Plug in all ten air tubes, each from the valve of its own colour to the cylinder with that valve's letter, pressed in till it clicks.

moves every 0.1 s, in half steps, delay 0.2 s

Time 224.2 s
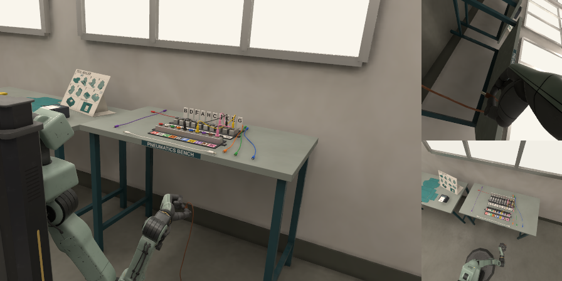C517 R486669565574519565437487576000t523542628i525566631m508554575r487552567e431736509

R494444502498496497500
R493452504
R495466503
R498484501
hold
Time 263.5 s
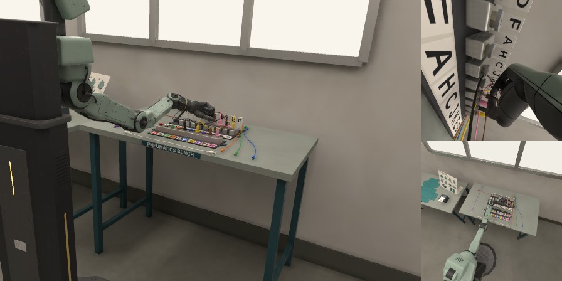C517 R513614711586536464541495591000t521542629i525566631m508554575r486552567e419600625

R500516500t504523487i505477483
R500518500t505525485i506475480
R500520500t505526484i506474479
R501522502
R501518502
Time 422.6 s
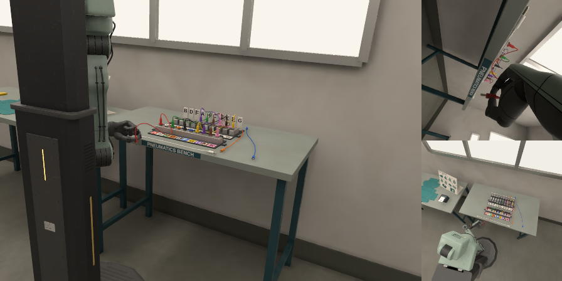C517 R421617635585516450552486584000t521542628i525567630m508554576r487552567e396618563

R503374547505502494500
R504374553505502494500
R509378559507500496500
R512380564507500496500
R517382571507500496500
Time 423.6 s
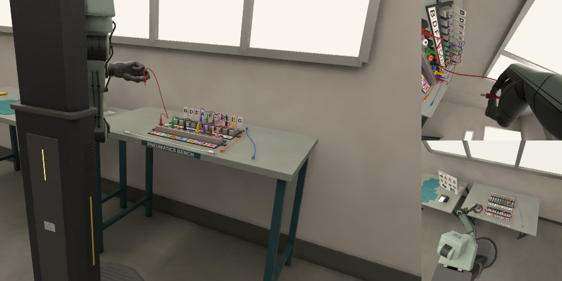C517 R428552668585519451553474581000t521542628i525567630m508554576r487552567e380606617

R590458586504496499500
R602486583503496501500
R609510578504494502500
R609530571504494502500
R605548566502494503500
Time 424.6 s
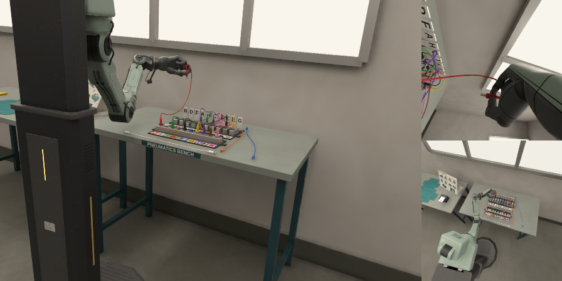C517 R478556708586524454551472581000t521542628i525567630m508554576r487552567e404593636

R548610542504492509500
R518614541504492509500
R494610533504492509500
R478602525504492509500
R478590515503494508500
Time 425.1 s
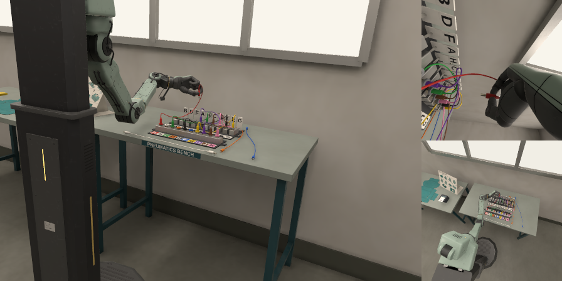C517 R491586720586532459549474583000t521542628i525567630m508554576r487552567e408593635

R489576505503496505500
R497558502502496503500
R500542500502498503500
R500526500
R500514500
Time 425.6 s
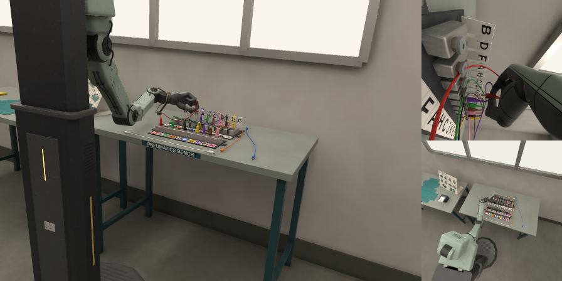C517 R487607723586537464547474585000t521542628i525567630m508554576r487552567e407596632

R500506500
R500502500
hold
hold
R498508501494496502500
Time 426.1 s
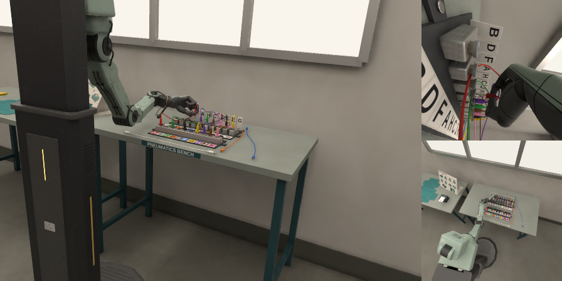C517 R487610723585538464547474584000t521542628i525567630m508554576r487552567e407596632

R499516503491494504500
R501516502494496502500
R500510500498498501500
R500508500
R500506500
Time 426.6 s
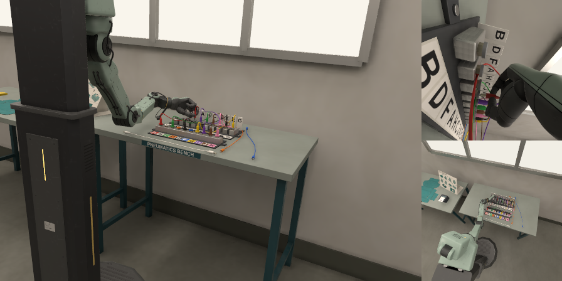C517 R487613723586537465545479587000t521542628i525567630m508554576r487552567e407596632

hold
R500502500
hold
hold
R500506500t504521489i504480487
R500508500t505526485i506475483
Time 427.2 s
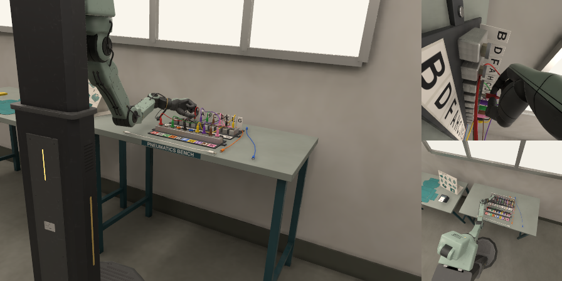C517 R487614723586538465545479587000t521543628i525567630m508554576r487552567e407596632

R500510500t506526484i506475482
R500514500t506526484
R499516498i506474482
R499516498
R500514500
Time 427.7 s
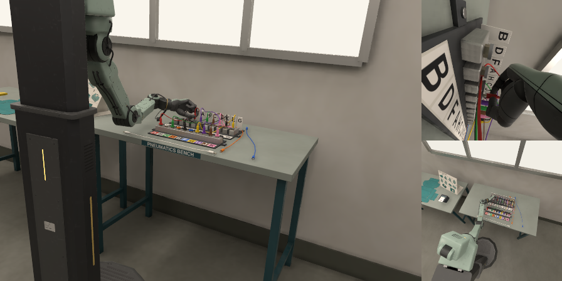C517 R487616723586538465545478587000t520544627i525567630m508554576r487552567e407596632

R500516500
R499516498
R501516497
hold
hold
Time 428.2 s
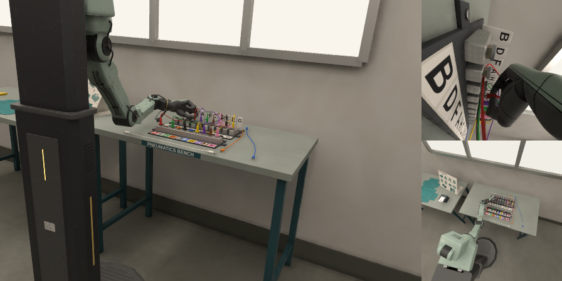C517 R487616724586538465545478587000t519544627i525567631m508554576r487552567e407596632

R501508497
R501502497t507524486i506475483
R500500500t505518490i504482488m500499503r500499503
Rt503505497i501496496m500498508r500497507
Rt502496501i499506500m500500509r500499509
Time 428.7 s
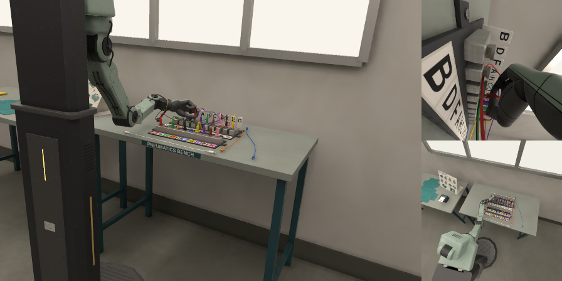C517 R487616724586538465545479587000t520543627i525567631m508553578r487551569e407596632

Rt502494501i499508500m500500509r500499507
Rt502494502i499507500m500500506r500499506
R500500500m500499504
Rt500499500i500501500
Rt500501500i500499500
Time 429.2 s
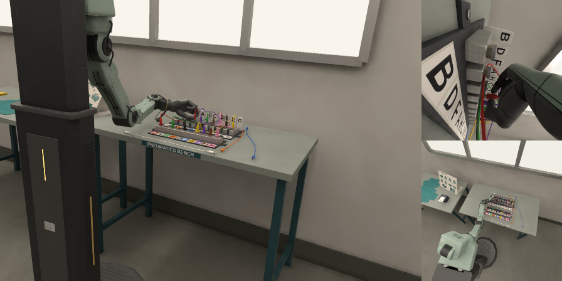C517 R487616723586538465545479587008t522537629i524576630m508552589r487548579e407596632

R502492499497500499500
R502484499
R500480500497500499500
R499482498497498499500
R499488498
R500496500
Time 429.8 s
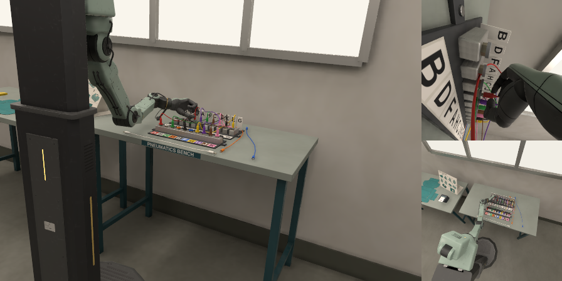C517 R487613723586537465544481588007t522538629i524575630m508552589r487548579e407596631

hold
Ri500499500
Rt500503500i501495501
Rt500504500
Rt500504500i501495500
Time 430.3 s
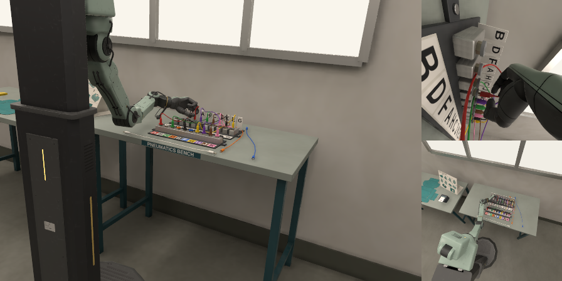C517 R487612723586536465544481588005t522538629i524574631m508552589r487548579e407596631

Rt500503500i501494500
Rt500503500i500494500
Rt500503500i500497500
Rt500503498i500495497
Rt502513493i503487492m500500497r500500497
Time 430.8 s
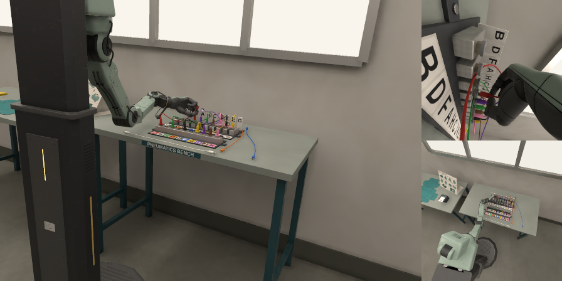C517 R487611723586536465544481588000t522543630i525566632m508552589r487548579e407596631

Rt503520488i504480487m500500496r500500496
Rt503522487i503479486
R499508498m500500496r500500497
R499510498i503480486m500500496r500500497
R499512498m500500496r500500497
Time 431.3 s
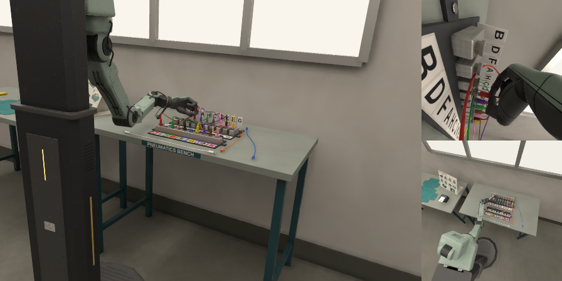C517 R487612723586536465544480588000t521546628i525564630m508552584r487548575e407596631

R501516497498500501500m500500496r500501497
R501520497m500500496r500501497
R501524497
R501526497m500501497r500501497
R499530496
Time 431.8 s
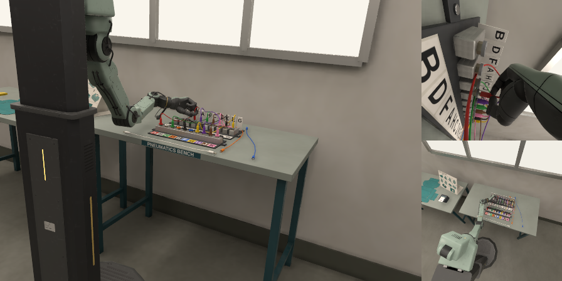C517 R487612723586537465544480588000t520546627i525564630m508552579r487549570e407596631

R499534496
R501536494m500501499r499502499
R501536494
R498536494
hold
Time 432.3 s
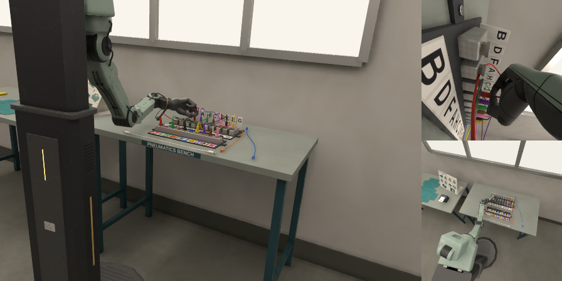C517 R487613723586537466544479587000t519547627i525565630m508554576r486552568e407596631

R499536496
hold
hold
R498518494
R498504494i505479487
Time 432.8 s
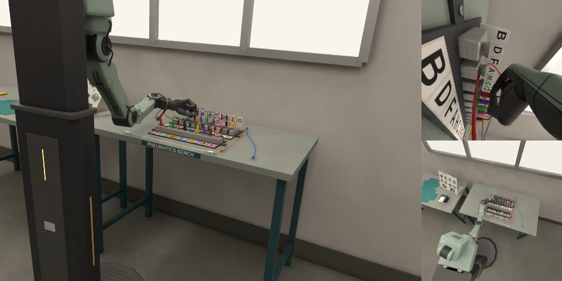C517 R487614723586537466544479587000t519547627i525565630m508554576r486552568e407596631

R499502496t505513492i503486491m500499503r501499502
Rt503500499i500500498m500500507r501497508
Rt503490502i499510501m500499511r500499508
R498502497t502488502i498511501m500499510r500499507
Rt501488502i498511501m500500507r500499505
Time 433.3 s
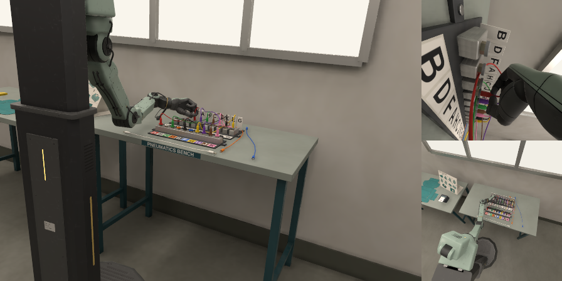C517 R487613723586537465544481588000t521545627i525569630m508553583r487550574e407597631

R500500500t500496500i499505500
Ri500501500m500500501r500499502
R500500500t500500499
R492496503
R483492507
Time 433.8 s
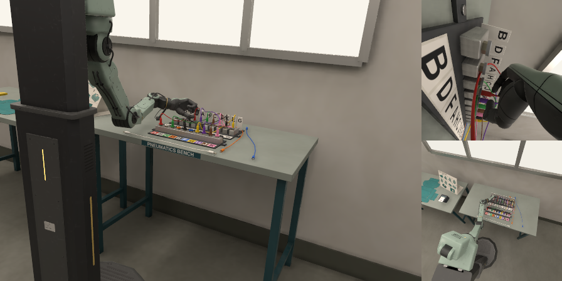C517 R487613722586537465544481588011t522535629i523578631m508553590r487548579e407597631

R478482510
R475472510
R481458508
R491446504
R495440503
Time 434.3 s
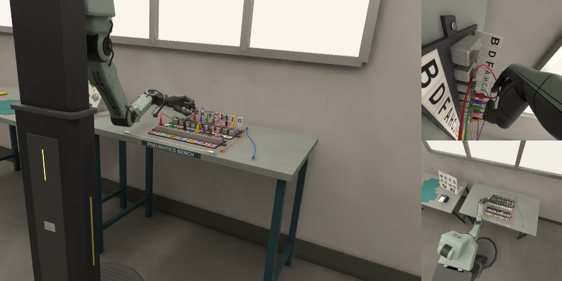C517 R482607725586536465544481588011t522535628i523578631m508552590r487548579e405596632

R494440502
R492442503
R492446503
R497466502
hold
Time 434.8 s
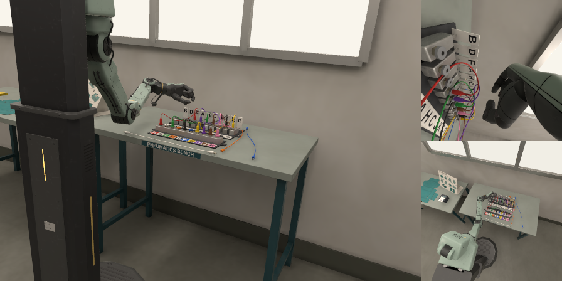C517 R480591725586537465544481588011t522535628i523578631m508552590r487548579e404594636

R500500500
hold
R500498500503502501500
R504484499512508507500
R511468498518514512500
R525468490526518516500
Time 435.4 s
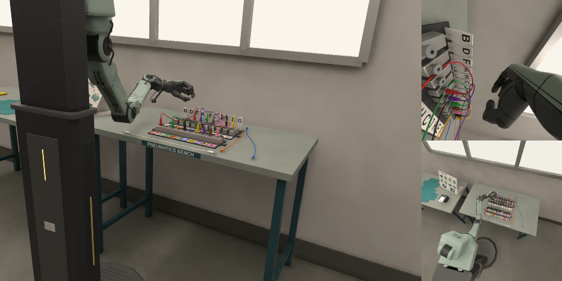C517 R480589725585538464545480587011t522535628i523578631m508552590r487548579e405592637

R538478481530520519500
R551488475530522519500
R560496471531522520500
R566504469531524520500
R571508466531524520500
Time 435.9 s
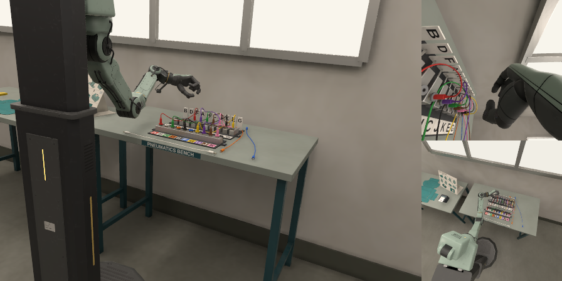C517 R489584721570561463564468570011t522535628i523578631m508552590r487548579e412587641

R575512464531524517500
R578514462531524517500
R580518458531522520500
R580520458532522519500
R580520458532524519500
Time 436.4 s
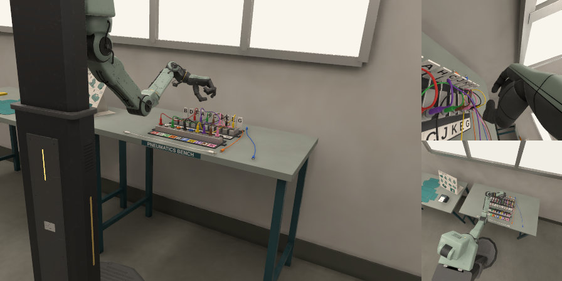C517 R509588711548583471584465542011t522535628i523578631m508552590r487548579e426584639

R577520457531524520500
R573518458531522517500
R570518460531522517500
R565518463531524517500
R557516466531524517500
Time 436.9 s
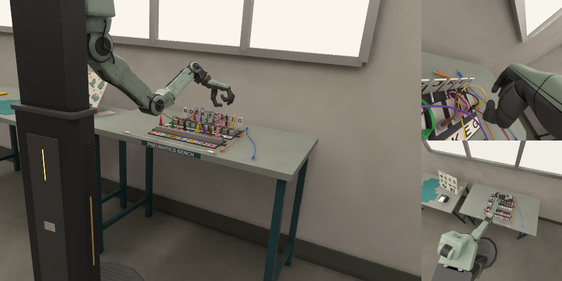C517 R531595699525597493597476509011t522535628i523578631m508552590r487548579e441580633

R552514470530522519500
R549512472530520519500
R542510474528520517500
R538510477525518515500
R522506485516510509500
